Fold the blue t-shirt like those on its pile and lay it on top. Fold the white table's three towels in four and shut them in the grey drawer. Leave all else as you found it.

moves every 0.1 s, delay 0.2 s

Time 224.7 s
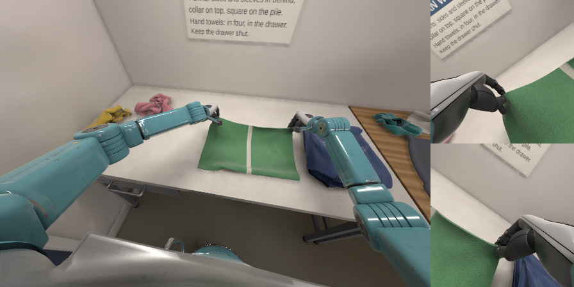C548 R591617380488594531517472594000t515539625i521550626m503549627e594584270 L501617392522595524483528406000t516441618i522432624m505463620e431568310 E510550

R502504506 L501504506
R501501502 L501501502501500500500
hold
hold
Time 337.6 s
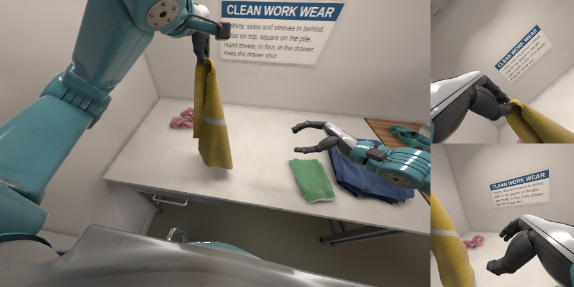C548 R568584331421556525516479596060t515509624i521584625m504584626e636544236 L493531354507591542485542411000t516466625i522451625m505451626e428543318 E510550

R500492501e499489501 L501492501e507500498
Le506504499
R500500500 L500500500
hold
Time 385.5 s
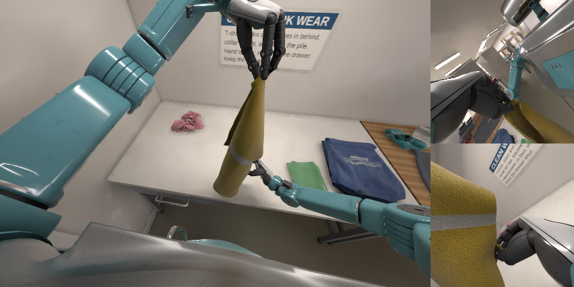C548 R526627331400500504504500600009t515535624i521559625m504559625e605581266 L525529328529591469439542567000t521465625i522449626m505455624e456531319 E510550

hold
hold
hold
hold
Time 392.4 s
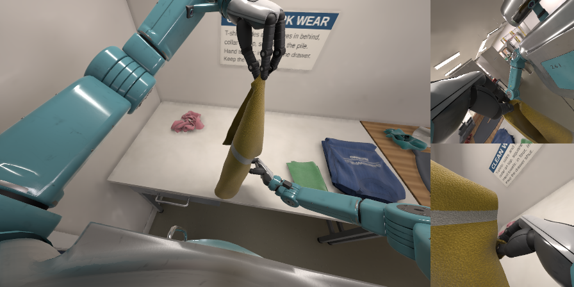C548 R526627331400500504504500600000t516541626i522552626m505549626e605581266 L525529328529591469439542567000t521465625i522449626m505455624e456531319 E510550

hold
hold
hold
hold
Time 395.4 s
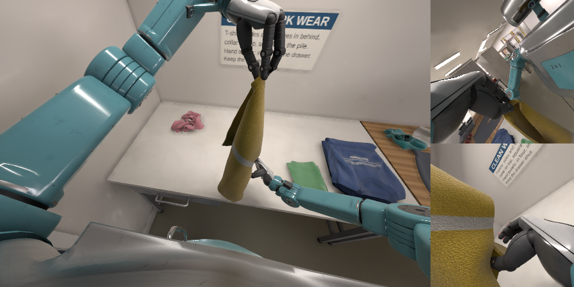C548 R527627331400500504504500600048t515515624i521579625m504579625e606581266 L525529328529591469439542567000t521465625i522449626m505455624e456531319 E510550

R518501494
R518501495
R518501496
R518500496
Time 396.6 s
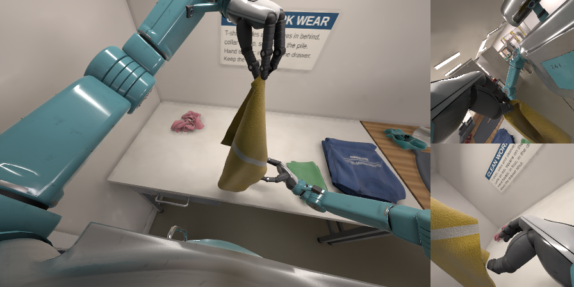C548 R549628327400500504504500600056t515511624i521582625m504582625e614575261 L525529328529591469439542567000t521465625i522449626m505455624e456531319 E510550

R514499501500501499500 L499500500500494500500e486500503
R514498501500502498500 L498500500500490500500
R514497501500502498500 L497500502500489500500
R514496501500502499500 L497500503500489500500
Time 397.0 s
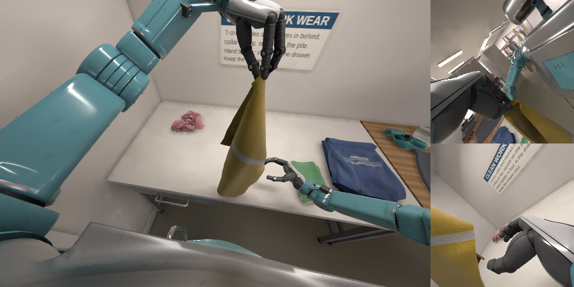C548 R556627328400501505505500600056t515511624i521582625m504582625e615574261 L525529328530591470435542563000t521465625i522449626m505455624e453530319 E510550

R514495502500502499500 L498500503500489500500
R513494502500502498500 L497500503500488500500
R511494501499502498500 L496500503500488499500
R510494500499502498500 L496500504500488499500
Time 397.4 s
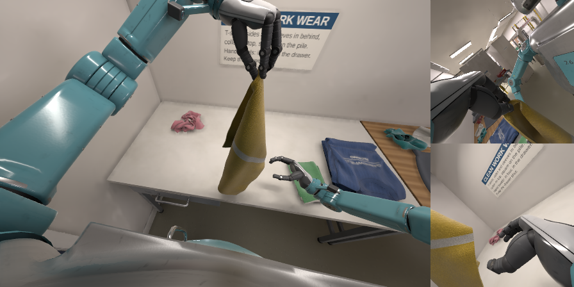C548 R562626329400503508508500600056t515511624i521582625m504582625e618572259 L524529329535591476425542552000t520465625i522449626m505455624e445533320 E510550

R509494501500502498500 L496500504499489500500
R507493501500502499500 L496501504499489500500
R504494500500502499500 L497501504500489500500
R501495500500503499500 L496501504500488500500
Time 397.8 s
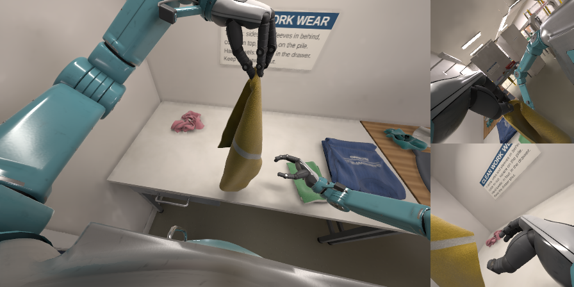C548 R566623329401506511511500599056t515511624i521582625m504582625e621568257 L523529331538590482418543538000t520465625i522450626m505455624e438536320 E510550

R500495500500503499500 L496500504499488499500
R500496499500502499500 L496500504498489499500
R501495499500502499500 L496501505498489499500
R500495500500503499500 L495501505498489499500
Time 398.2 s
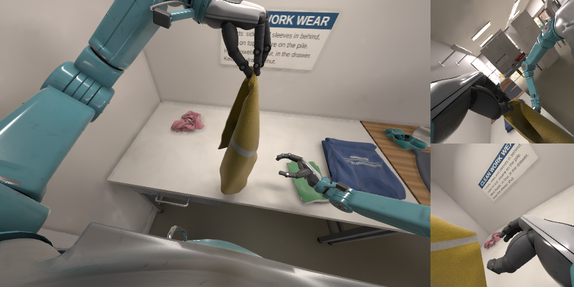C548 R567621329401508515515500599056t515511624i521582625m504582625e623566255 L522530333541590487413543524000t520465625i522450626m505455624e431537319 E510550

R499494500500503499500 L495501505498488500500
R500495499500503499500 L495501505499488500500
R500495499 L495500505499489499500
R500495499499502499500 L495500505499489499500
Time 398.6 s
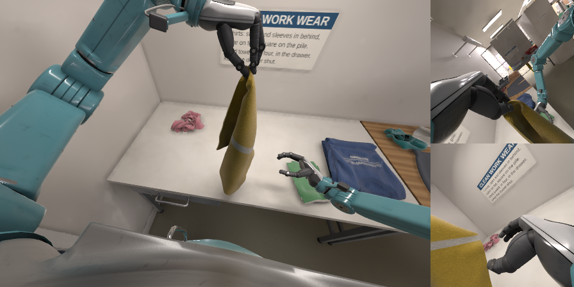C548 R567619329402509518518500598056t515511624i521582625m504582625e625565252 L520530335544590492411544508000t520465625i522450626m505455624e425538318 E510550

R500494500499503499500 L495501505498488499500
R500495500500503499500 L494501506498488499500
R500495499500503499500 L494501506498489499500
R500495499 L495501506499489500500
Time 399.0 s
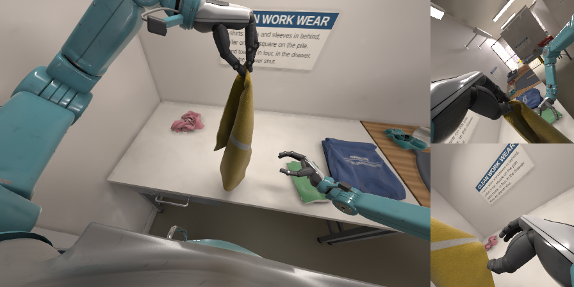C548 R567617329403511522522501598056t515511624i521582625m504582625e627563250 L518530337546589498411545492000t520465625i522450626m505455624e419538316 E510550

R500495500500502499500 L495501506499489500500
R500494500500503499500 L495501505499488499500
R500495499500503499500 L495501505498488499500
R500495499500503500500 L495500505498489499500
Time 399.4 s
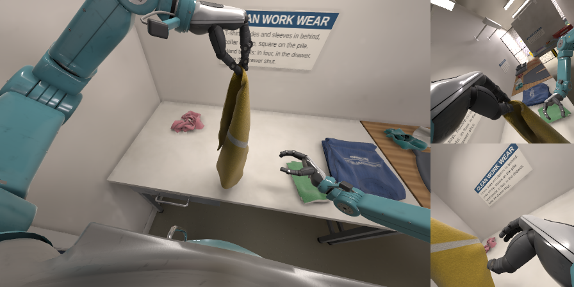C548 R567615329404512526526500597056t515511624i521582625m504582625e628562248 L515531340546589504415546475000t520465625i522450626m505455624e415538315 E510550

R500495500500503500500 L495500506499489500500
R500495500500503499500 L496501506499488500500
R500495500500502499500 L496501506498488499500
R499495499499502499500 L495501505498489499500
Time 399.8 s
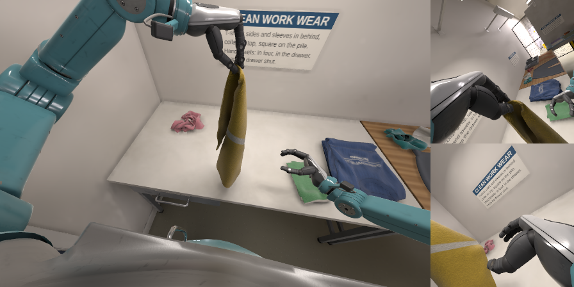C548 R567613329406513530530500595056t515511624i521582625m504582625e629562245 L513531343546588510421546460000t519465625i522450626m505455624e411536313 E510550

R499495499500502499500 L496501505499489499500
R500495500500503500500 L497501505500488499500
R500495500 L497501505500488498500
R499495500500502500500 L496500505500489498500
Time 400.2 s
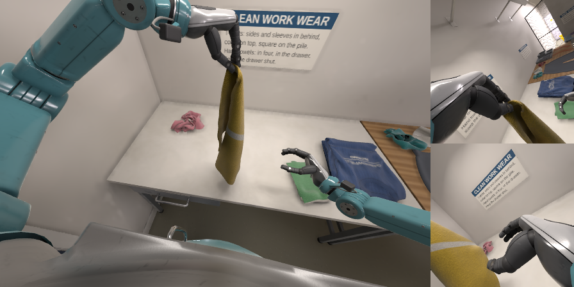C548 R567610329407514533534500594056t515511624i521582625m504582625e630561243 L511532345545588516430546446000t519465625i522450626m505455624e410536313 E510550

R499495500500502499500 L496501505500489498500e498497499
R498495500500502499500 L496501505500488498500
R498496500500502500500 L497501505500488498500
R498495500500502500500 L497501505499489498500
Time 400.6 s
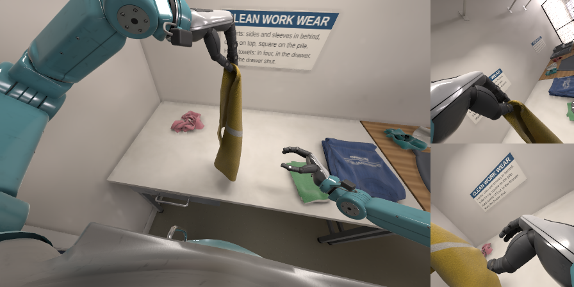C548 R567608329408515536537500593056t515511624i521582625m504582625e631560241 L510532348544587523441548435000t519465625i522450626m505454624e409535312 E510550

R498495500500502500500 L497501505499489498500
R498496500499502499500 L497501505500488498500
R497495500499502499500 L497501504500488498500
R497495500500502500500 L497501504500489498500
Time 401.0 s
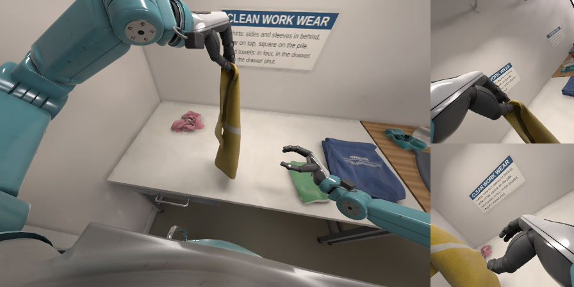C548 R566607329409515539539500592056t515511624i521582625m504582625e631560240 L508533350542585530454549425000t519465625i522450626m505454625e410535313 E510550

R497495500500502500500 L497501505500489499500
R497495501500502500500 L498501505500488499500
R497496500500502500500 L498501505500488498500
R497496500500502499500 L498501505500489498500
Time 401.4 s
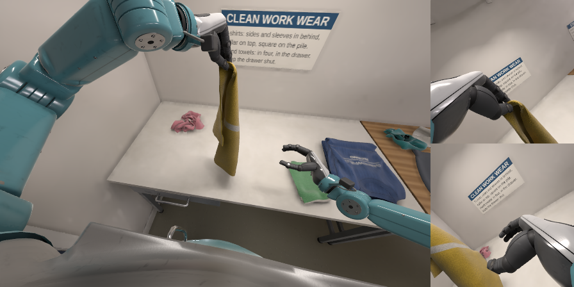C548 R565604330411516542542500591056t515511624i521582625m504582625e631560239 L507533353539585537469550419000t519465625i522450626m505454625e412535314 E510550

R496495500500502499500 L498501505500489498500
R496495500500502500500 L498501505500488498500
R496496500500502500500 L498502505500488498500e509494503
R496496501500502500500 L498501505500488498500e509493503
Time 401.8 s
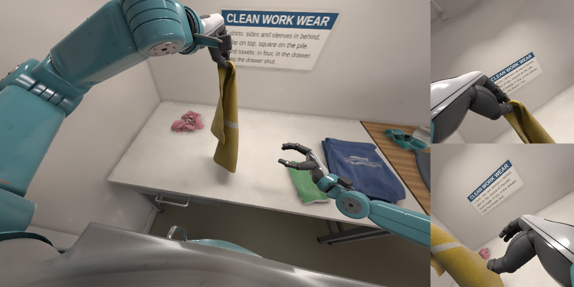C548 R563603330412517544545500589056t515511624i521582625m504582625e632560239 L506533355535583543485550415000t518465625i522450626m505454625e417535316 E510550

R496495501500502500500 L498500505500489498500e510493503
R496495501500502499500 L498501505499489499500e510493503
R497496500500502499500 L498501504499491499500
R498498500 L499501503500493499500
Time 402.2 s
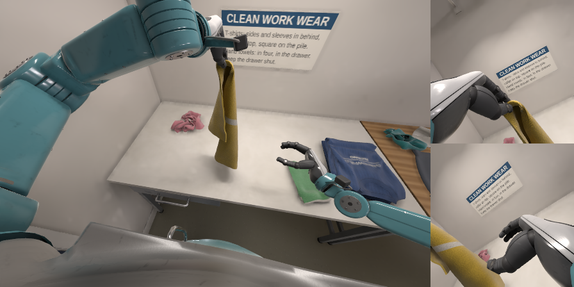C548 R562601330413517546547500588056t515511624i521582625m504582625e631560239 L505534357530583548499550414000t518465625i522450626m505454625e421533317 E510550

R499499500
hold
hold
hold
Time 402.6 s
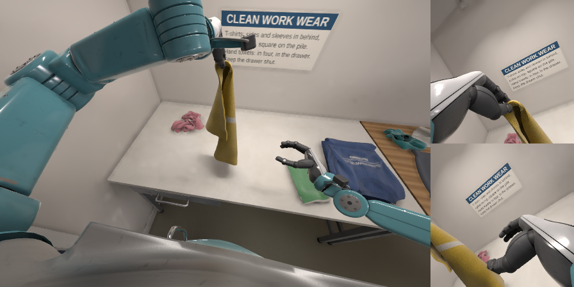C548 R561600330414518548549500587056t515511624i521582625m504582625e631560239 L504535359526582550508550414000t518465625i522450626m505454625e424532318 E510550

hold
hold
hold
hold
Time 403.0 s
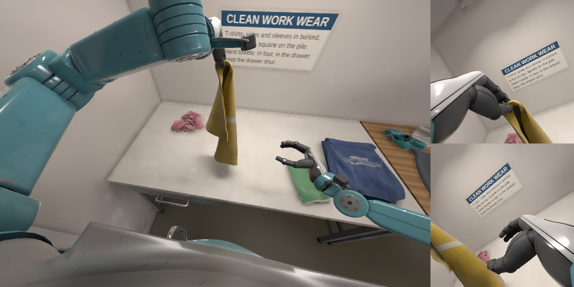C548 R561600330414518548549500587056t515511624i521582625m504582625e631560239 L504535359526582550508550414000t518465625i522450626m505454625e424532318 E510550

hold
hold
hold
hold
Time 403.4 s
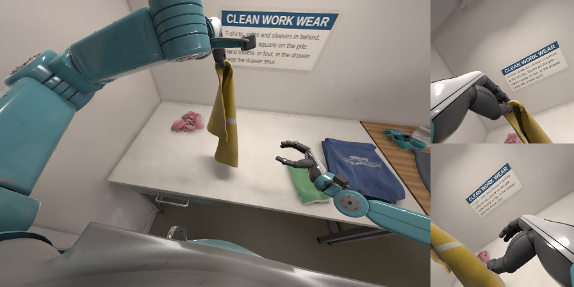C548 R561600330414518548549500587056t515511624i521582625m504582625e631560239 L504535359526582550508550414000t518465625i522450626m505454625e424532318 E510550

hold
hold
hold
hold
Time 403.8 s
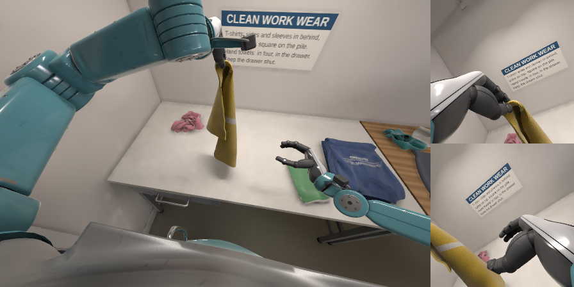C548 R561600330414518548549500587056t515511624i521582625m504582625e631560239 L504535359526582550508550414000t518465625i522450626m505454625e424532318 E510550

hold
hold
hold
hold
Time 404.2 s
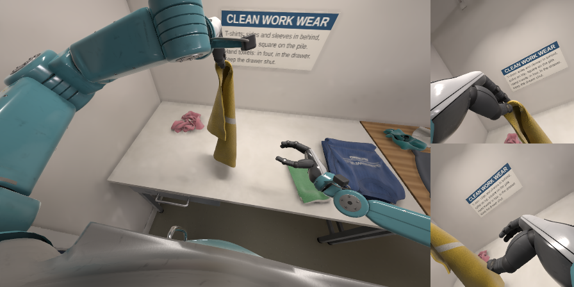C548 R561600330414518548549500587056t515511624i521582625m504582625e631560239 L504535359526582550508550414000t518465625i522450626m505454625e424532318 E510550

hold
hold
hold
hold
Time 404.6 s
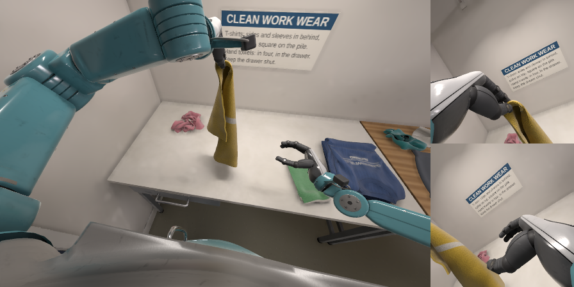C548 R561600330414518548549500587056t515511624i521582625m504582625e631560239 L504535359526582550508550414000t518465625i522450626m505454625e424532318 E510550

hold
hold
hold
hold
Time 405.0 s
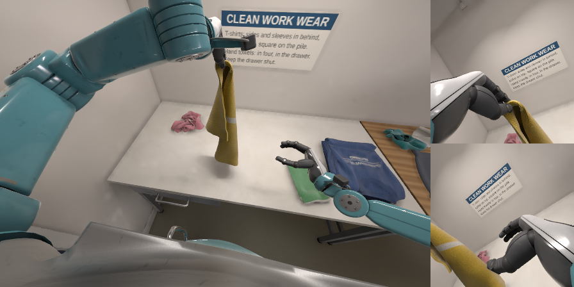C548 R561600330414518548549500587056t515511624i521582625m504582625e631560239 L504535359526582550508550414000t518465625i522450626m505454625e424532318 E510550

hold
hold
hold
hold
hold
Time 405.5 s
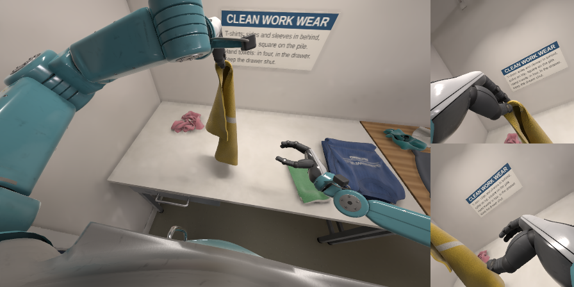C548 R561600330414518548549500587056t515511624i521582625m504582625e631560239 L504535359526582550508550414000t518465625i522450626m505454625e424532318 E510550

hold
hold
hold
hold
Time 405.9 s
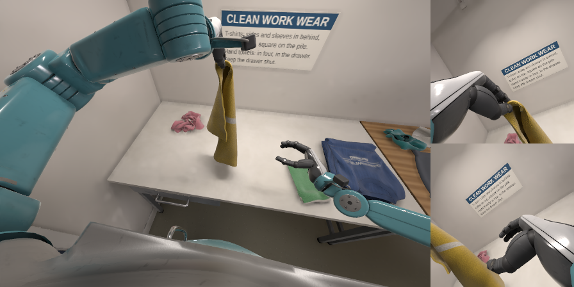C548 R561600330414518548549500587056t515511624i521582625m504582625e631560239 L504535359526582550508550414000t518465625i522450626m505454625e424532318 E510550

hold
hold
hold
hold
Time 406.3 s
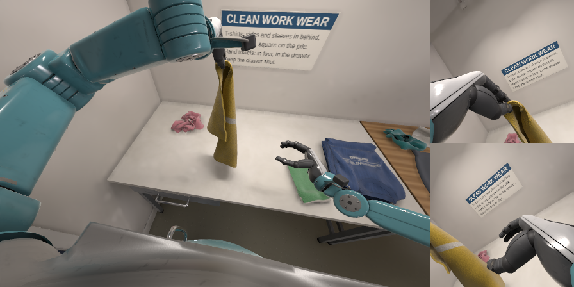C548 R561600330414518548549500587056t515511624i521582625m504582625e631560239 L504535359526582550508550414000t518465625i522450626m505454625e424532318 E510550

hold
hold
hold
hold
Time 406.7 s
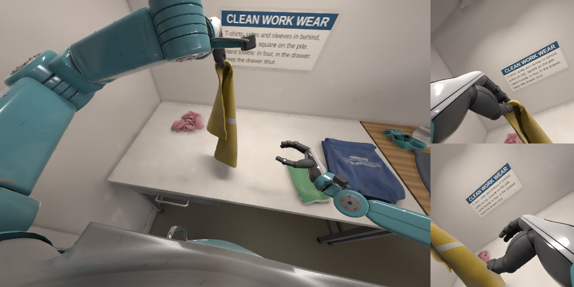C548 R561600330414518548549500587056t515511624i521582625m504582625e631560239 L504535359526582550508550414000t518465625i522450626m505454625e424532318 E510550

hold
hold
hold
hold
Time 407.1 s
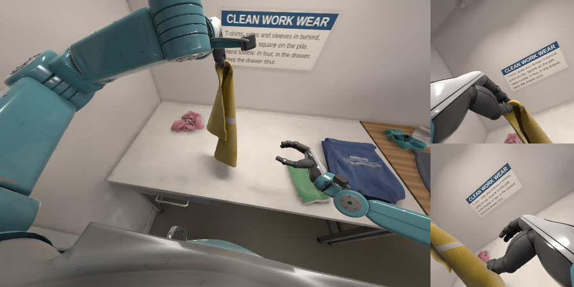C548 R561600330414518548549500587056t515511624i521582625m504582625e631560239 L504535359526582550508550414000t518465625i522450626m505454625e424532318 E510550

hold
hold
hold
hold
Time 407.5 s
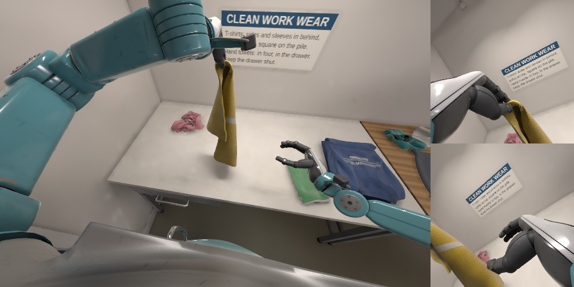C548 R561600330414518548549500587056t515511624i521582625m504582625e631560239 L504535359526582550508550414000t518465625i522450626m505454625e424532318 E510550

hold
hold
hold
hold
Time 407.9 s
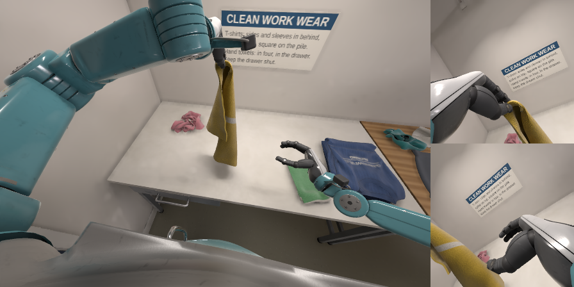C548 R561600330414518548549500587056t515511624i521582625m504582625e631560239 L504535359526582550508550414000t518465625i522450626m505454625e424532318 E510550

hold
hold
hold
hold
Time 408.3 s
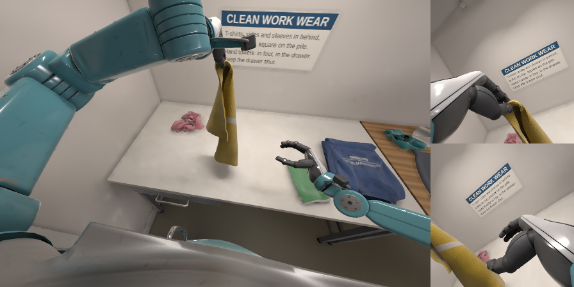C548 R561600330414518548549500587056t515511624i521582625m504582625e631560239 L504535359526582550508550414000t518465625i522450626m505454625e424532318 E510550

hold
hold
hold
hold
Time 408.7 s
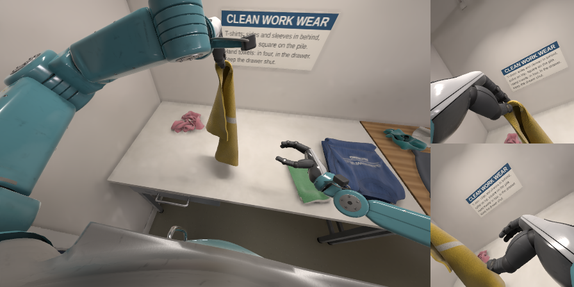C548 R561600330414518548549500587056t515511624i521582625m504582625e631560239 L504535359526582550508550414000t518465625i522450626m505454625e424532318 E510550

hold
hold
hold
hold
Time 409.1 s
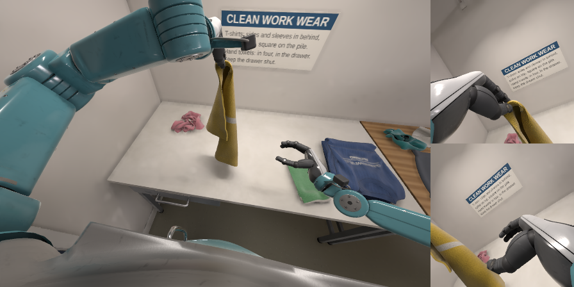C548 R561600330414518548549500587056t515511624i521582625m504582625e631560239 L504535359526582550508550414000t518465625i522450626m505454625e424532318 E510550

hold
hold
hold
hold
